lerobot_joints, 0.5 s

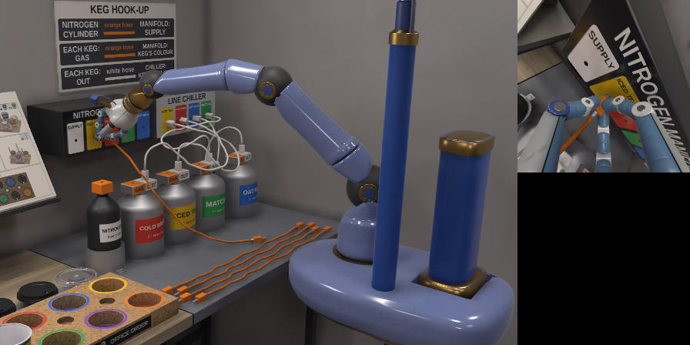R joints -25 40 -11 60 -10 31 87, 793 200 341, 78 5 -62, 32 -89 33, 8, tips 0 -14 145, 6 2 141, -13 7 145. Torso joints 581. Base. Camera -568 1346 702, 56 -79 -26, -81 -58 2
{"j1.pos": -24.7, "j2.pos": 40.3, "j3.pos": -10.8, "j4.pos": 59.8, "j5.pos": -10.4, "j6.pos": 30.5, "j7.pos": 87.3, "grip.pos": 6, "thumb_x.pos": 0.0, "thumb_y.pos": -14.4, "thumb_z.pos": 144.8, "index_x.pos": 6.0, "index_y.pos": 2.3, "index_z.pos": 141.4, "middle_x.pos": -13.3, "middle_y.pos": 7.2, "middle_z.pos": 145.4, "t1.pos": 581.1, "forward.pos": 0.0, "left.pos": 0.0, "turn_left.pos": 0.0}

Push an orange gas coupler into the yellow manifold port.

{"j1.pos": -24.6, "j2.pos": 42.7, "j3.pos": -11.7, "j4.pos": 57.9, "j5.pos": -10.9, "j6.pos": 27.6, "j7.pos": 88.1, "grip.pos": 6, "thumb_x.pos": -1.0, "thumb_y.pos": 9.2, "thumb_z.pos": 130.1, "index_x.pos": -7.4, "index_y.pos": -5.0, "index_z.pos": 132.0, "middle_x.pos": 12.5, "middle_y.pos": -14.7, "middle_z.pos": 122.5, "t1.pos": 581.0, "forward.pos": 0.1, "left.pos": 0.0, "turn_left.pos": 0.0}
